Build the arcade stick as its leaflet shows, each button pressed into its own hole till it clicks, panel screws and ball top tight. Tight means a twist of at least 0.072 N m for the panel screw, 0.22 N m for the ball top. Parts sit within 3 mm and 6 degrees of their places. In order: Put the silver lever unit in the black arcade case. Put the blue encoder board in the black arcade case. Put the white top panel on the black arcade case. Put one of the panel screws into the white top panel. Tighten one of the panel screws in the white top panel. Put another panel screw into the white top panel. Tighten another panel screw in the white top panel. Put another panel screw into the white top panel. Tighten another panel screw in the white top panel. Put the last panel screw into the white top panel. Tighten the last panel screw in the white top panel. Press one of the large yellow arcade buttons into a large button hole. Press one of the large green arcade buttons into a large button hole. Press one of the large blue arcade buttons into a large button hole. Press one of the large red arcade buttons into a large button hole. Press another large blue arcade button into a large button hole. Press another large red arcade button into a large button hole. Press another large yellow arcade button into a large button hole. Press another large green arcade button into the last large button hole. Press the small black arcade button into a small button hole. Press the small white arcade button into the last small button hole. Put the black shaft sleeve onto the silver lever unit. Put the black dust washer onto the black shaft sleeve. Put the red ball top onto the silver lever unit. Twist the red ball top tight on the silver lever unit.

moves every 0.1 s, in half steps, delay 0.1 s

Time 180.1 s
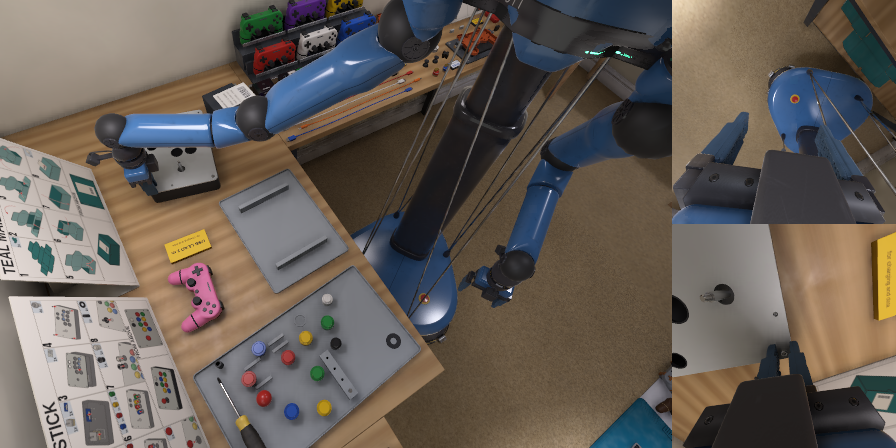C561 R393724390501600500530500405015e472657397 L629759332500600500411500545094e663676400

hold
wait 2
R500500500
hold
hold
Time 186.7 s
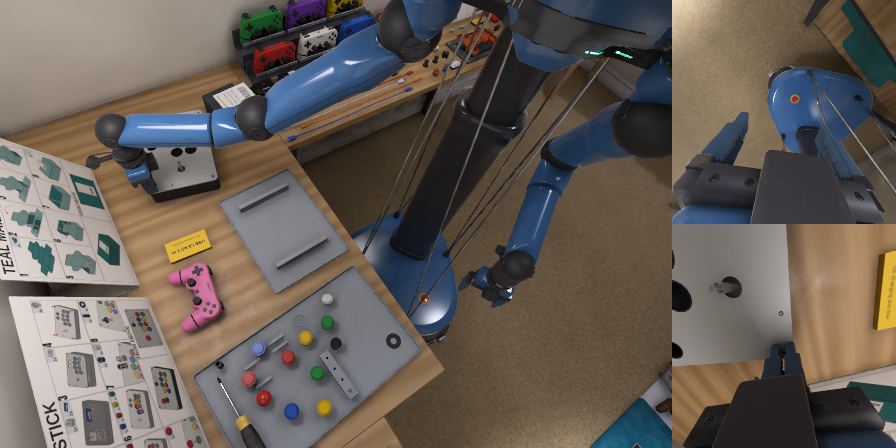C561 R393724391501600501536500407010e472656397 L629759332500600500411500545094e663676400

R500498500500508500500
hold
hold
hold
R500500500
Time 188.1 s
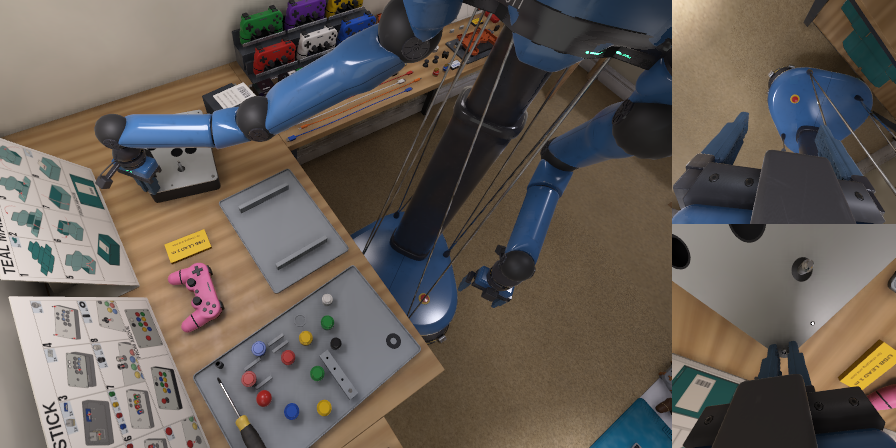C561 R393724390500600501597500476015e472657397 L629759332500600500411500545094e663676400

R500500500499394498500
R500498500500394500500
R501500502500396500500
R500500500500396500500
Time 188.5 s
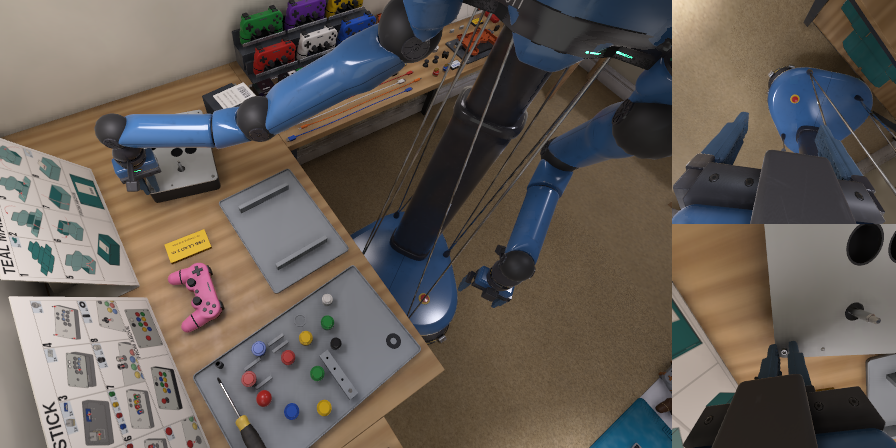C561 R393724390500600501584500554015e472657397 L629759332500600500411500545094e663676400

R500500500500396500500
R500498500500394500500
R500498500500394500500
R500500500500396500500
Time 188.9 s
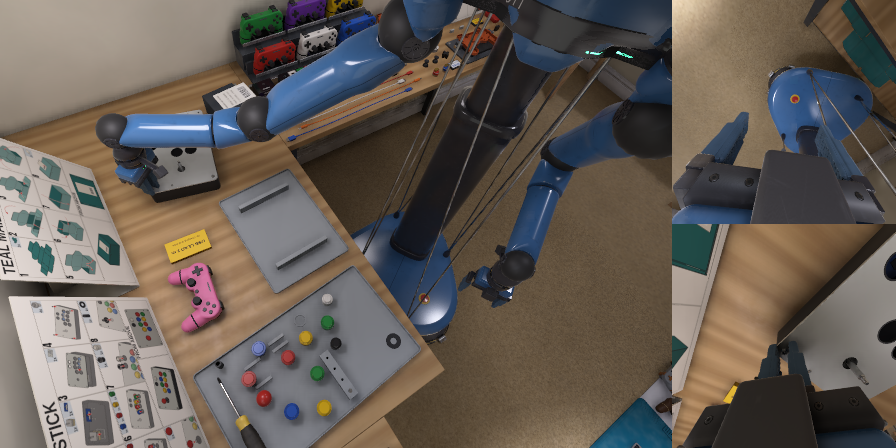C561 R393724391499600500520500598015e473657397 L629759332500600500411500545094e663676400

R500500500500396500500
R500498500500394500500
R500498500500394500500
R500500500500396500500
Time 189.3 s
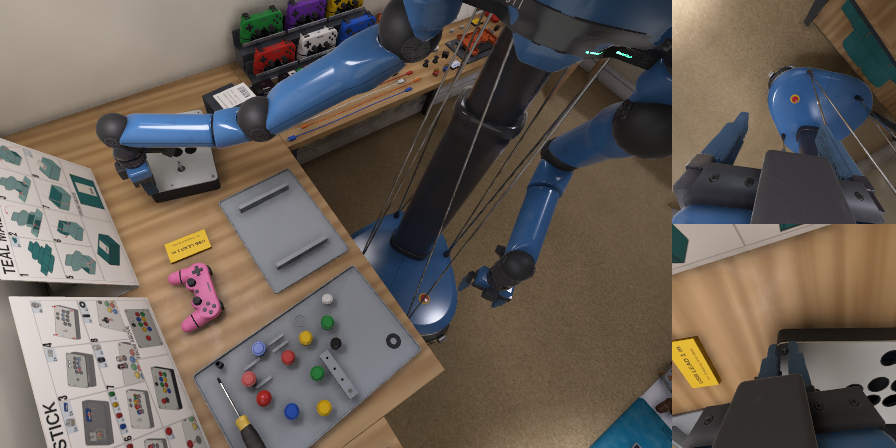C561 R393724390499600500443500582015e473657397 L629759332500600500411500545094e663676400

R500500500500396500500
R500500500500396500500
R500500500500396500500
R500500500500394500500
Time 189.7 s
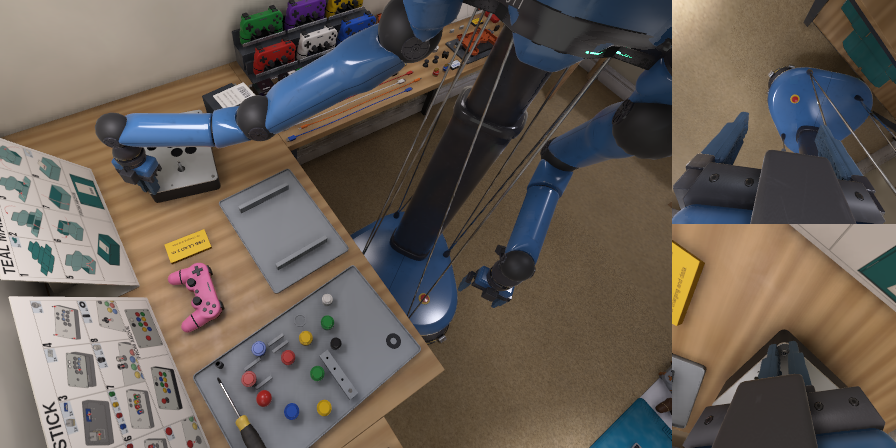C561 R393724390500600499401500517015e472657397 L629759332500600500411500545094e663676400

R501498502500394500500
R503498500500396500500
R502500499500396500500
R500500500500394500500
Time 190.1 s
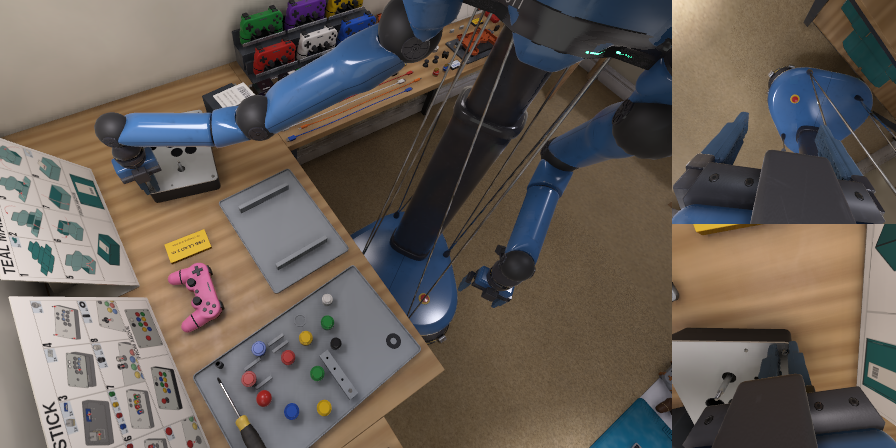C561 R393724390501600499419500441015e472656397 L629759332500600500411500545094e663676400

R500500500500400500500
R500502500500424500500
R500504500500452500500
R500504500500476500500
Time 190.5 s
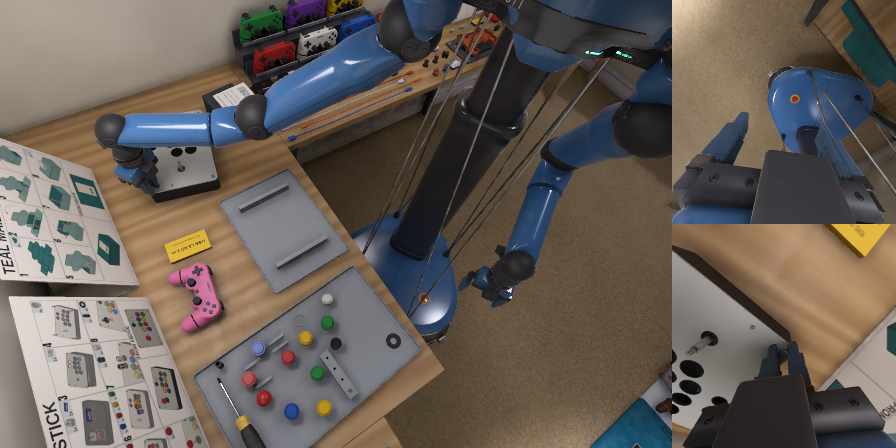C561 R393724391501600500472500404015e472656397 L629759332500600500411500545094e663676400

hold
hold
R502504499500502500485
hold
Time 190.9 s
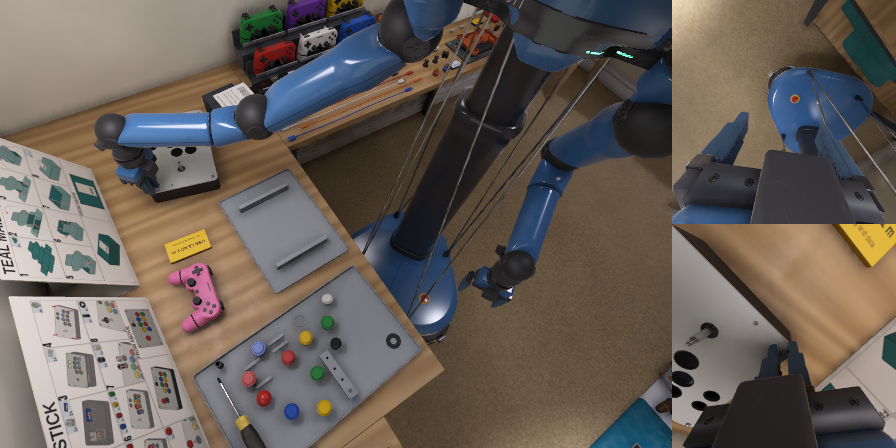C561 R393724391501600500479500402015e471656397 L629759332500600500411500545094e663676400

hold
hold
hold
hold
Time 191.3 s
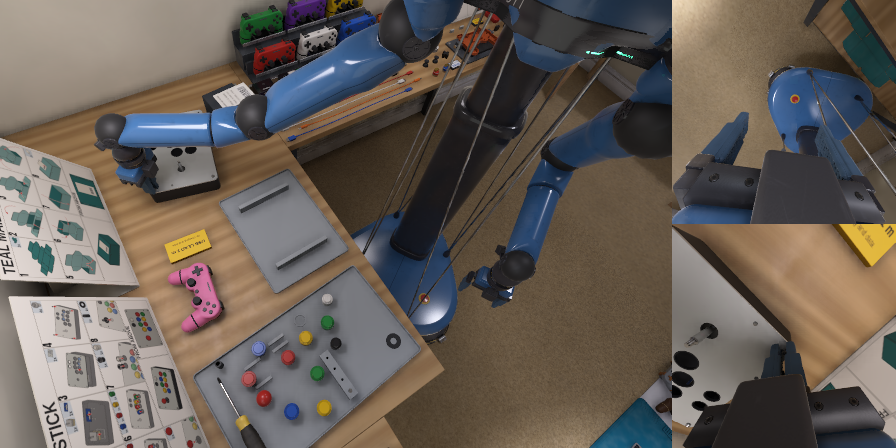C561 R393724391500600500478500402008e472656397 L629759332500600500411500545094e663676400

R502504499499508498500
R502504499499544498500
R502504499500584500500
R502504499500602500500
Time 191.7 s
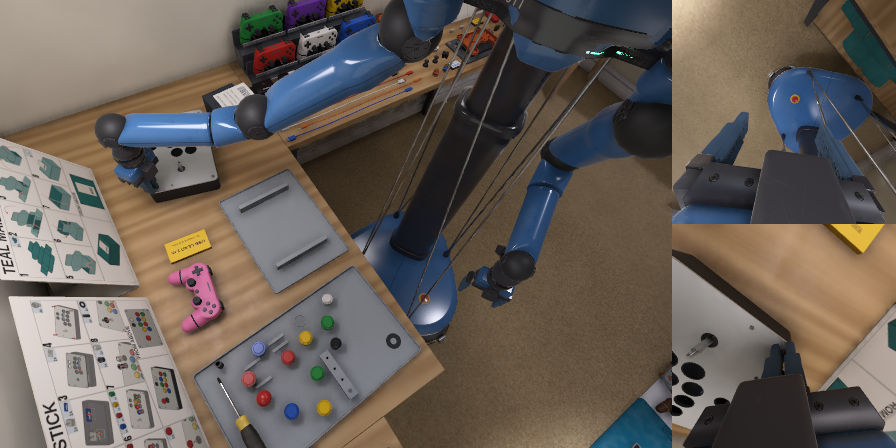C561 R393724391500600500457500410008e472656397 L629759332500600500411500545094e663676400

R502504499500604500500
R502504499500604500500
R502504499499604498500
R502504499499606498500
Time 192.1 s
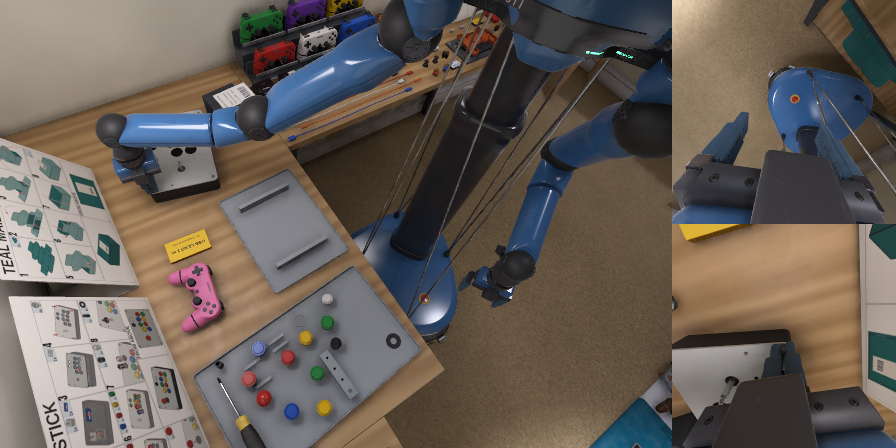C561 R393724391500600500406500466008e472657397 L629759332500600500411500545094e663676400

R502504499500606500500
R502504499500606500500
R502504499500604500500
R502504499498604501500
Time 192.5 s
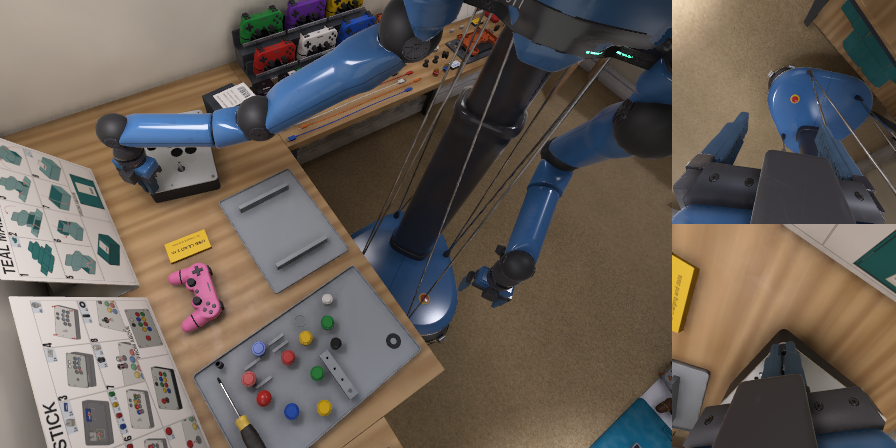C561 R393724391500600500410500543008e472657397 L629759332500600500411500545094e663676400

R502504499498606501500
R500504500499606498500
R500504500500606500500
R500504500500604500500
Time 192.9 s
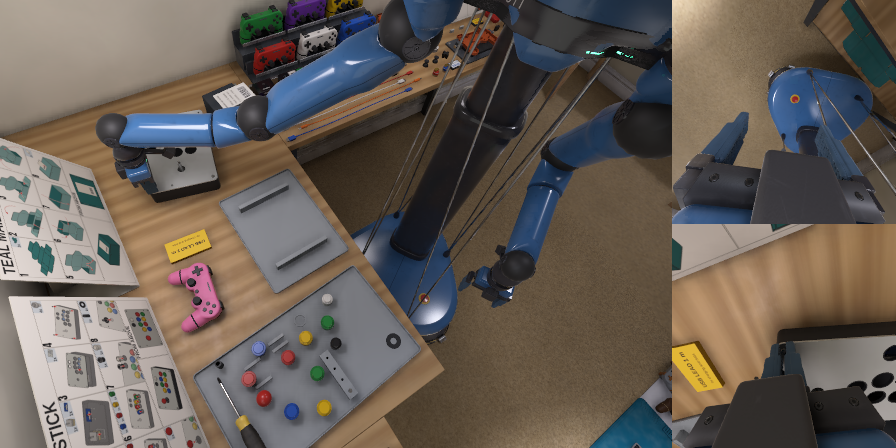C561 R393724391500600500466500594008e472657397 L629759332500600500411500545094e663676400

R502504499500604500500
R500504500500606500500
R500504500500604500500
R500504500500604500500
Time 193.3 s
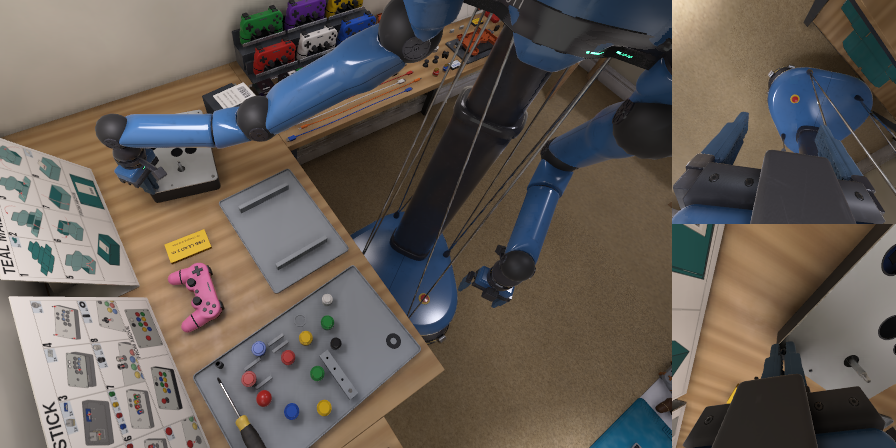C561 R393724391500600501543500590008e472657397 L629759332500600500411500545094e663676400

R500504500500604500500
R500504500500606500500
R500504500500606500500
R500504500500604500500
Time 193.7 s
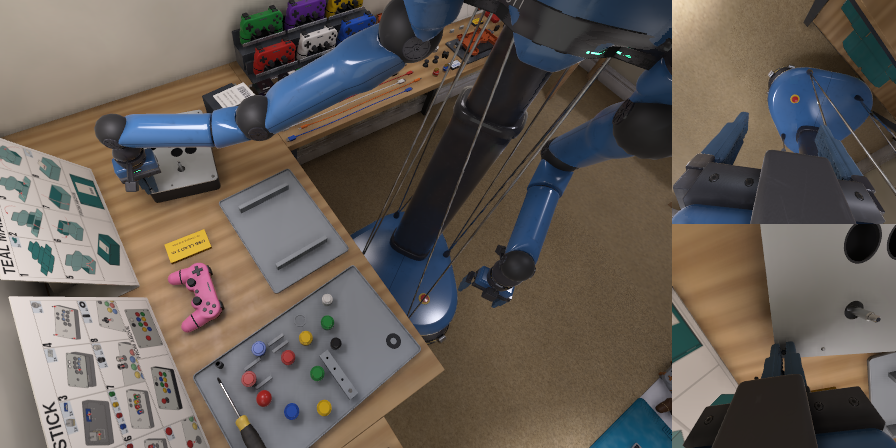C561 R393724391500600501594500534008e472656397 L629759332500600500411500545094e663676400

R500504500500602500500
R500504500500590500500
R500504500500578500500
R501504502500572500500
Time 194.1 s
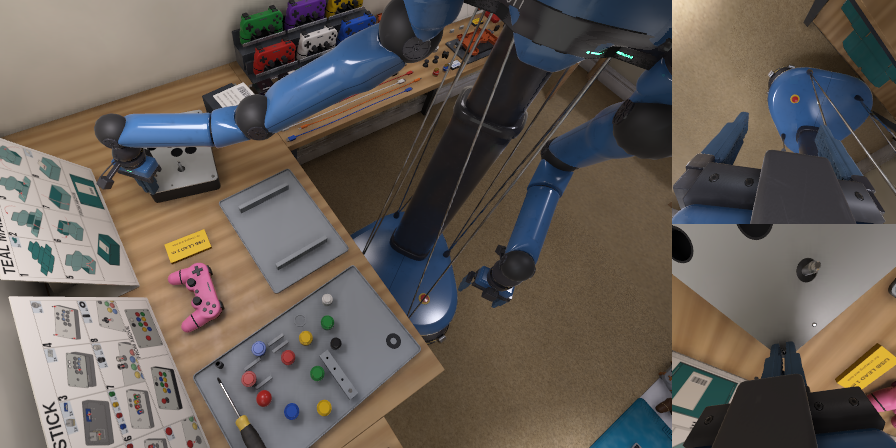C561 R393724390500600500594500465008e472656397 L629759332500600500411500545094e663676400

R501504502500570500500
R503504500502566499500
R503504500502558499500
R502504499500550500500
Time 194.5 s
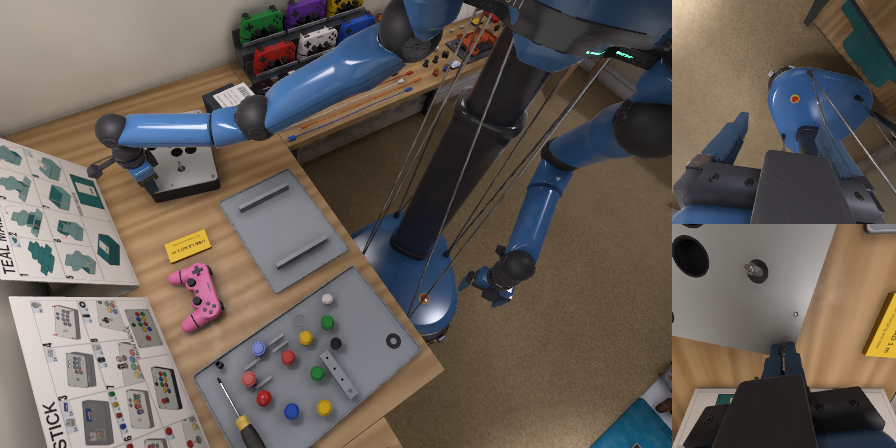C561 R393724391500600500565500424008e472656397 L629759332500600500411500545094e663676400

R502504499500546500500
R502504499500544500500
R502504499500540500510
R502504499500524497507
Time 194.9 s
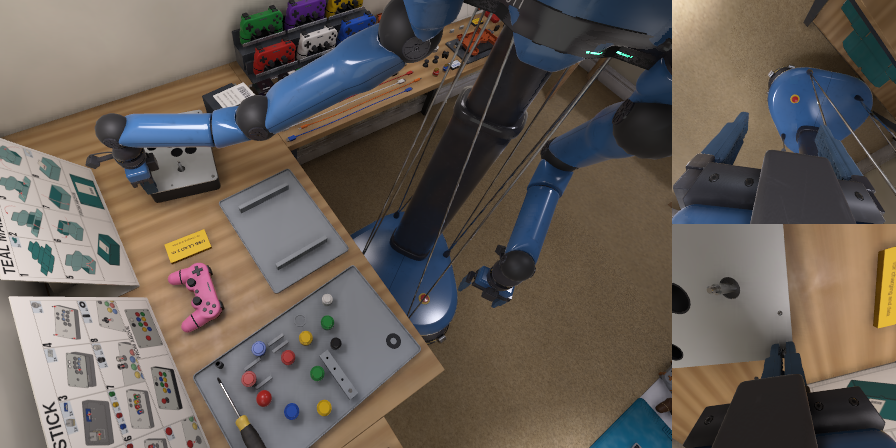C561 R393724391500600500536500407008e472656397 L629759332500600500411500545094e663676400

hold
R500504500500502500500
hold
hold
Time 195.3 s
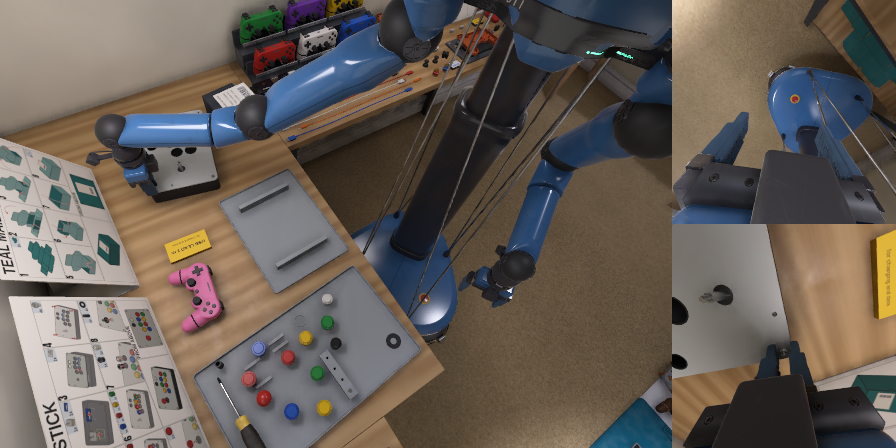C561 R393724390500600500530500405016e472656397 L629759332500600500411500545094e663676400

hold
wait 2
R500486500
R503468497500498500506
R518448485500490500500
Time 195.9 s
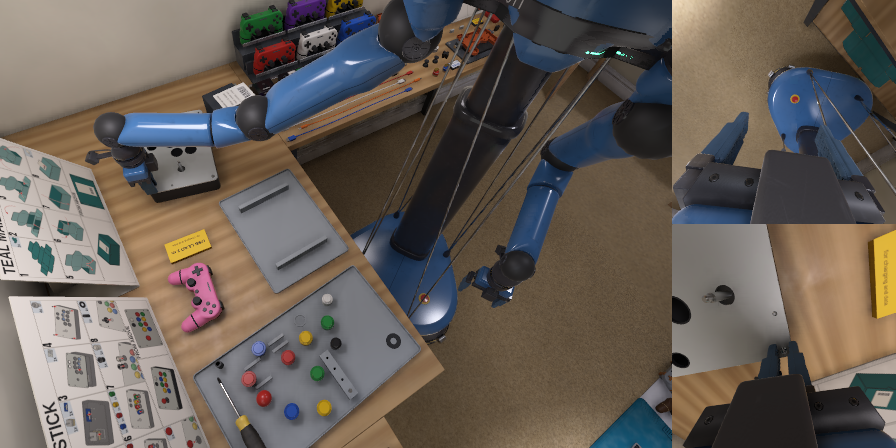C561 R393722390500600500530500405015e472656397 L629759332500600500411500545094e663676400

R538442465500478500500
R563462441500460500500
R583486425502448499500
R591500415500444497500
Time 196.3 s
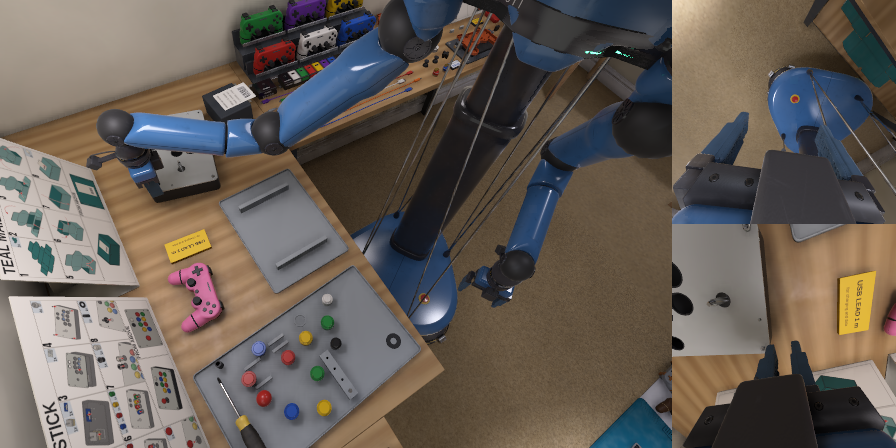C561 R403713381500600500551500414021e480665394 L629759332500600500411500545094e663676400

R590502414499442498500
R584502411499440498500
R579500404502440499500
R572500400502440499500
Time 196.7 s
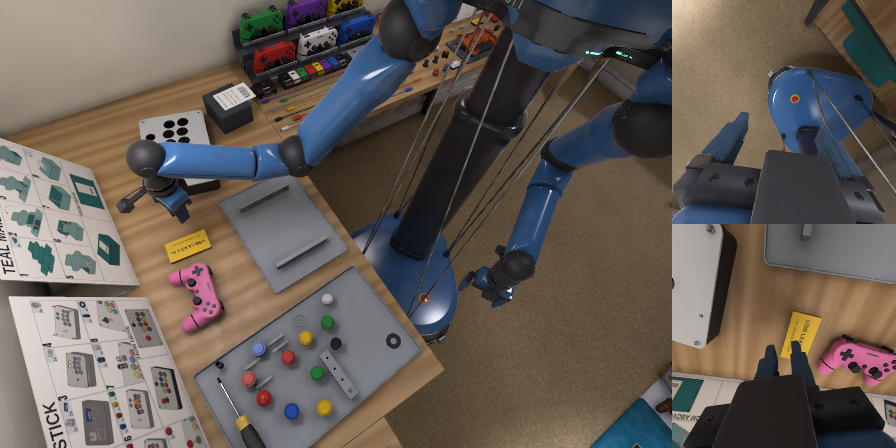C561 R422713362500600501583500444021e494675387 L629759332500600500411500545094e663676400

R568500398499440498500
R566500395499442498500
R563500395499444498500
R565500398499446498500
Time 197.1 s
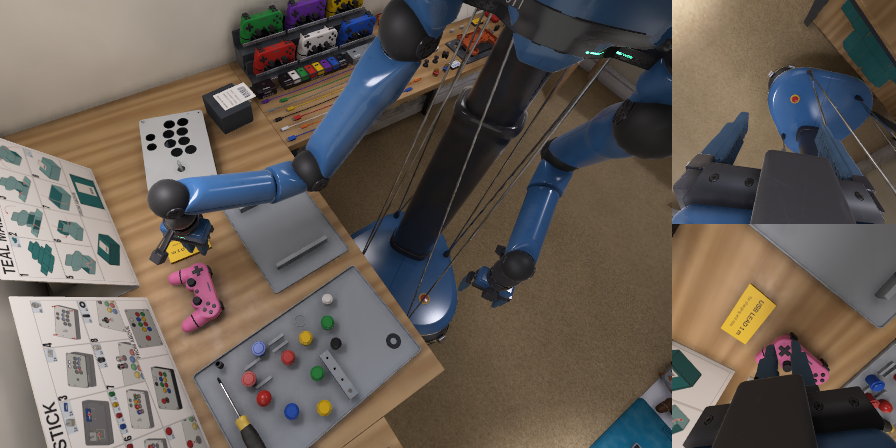C561 R437713339500600501599500486021e502678379 L629759332500600500411500545094e663676400

R571500401500446500500
R579500404500448500500
R583500409499450498500
R588500415499448498500
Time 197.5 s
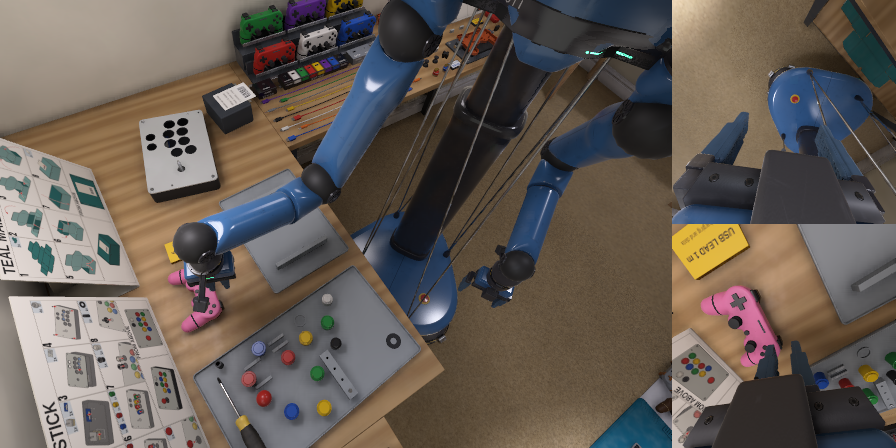C561 R454713317499600501596500526021e508678370 L629759332500600500411500545094e663676400

R591498418499448498500
R594498423499450498500
R597500429500448500500
R602500435500446500500
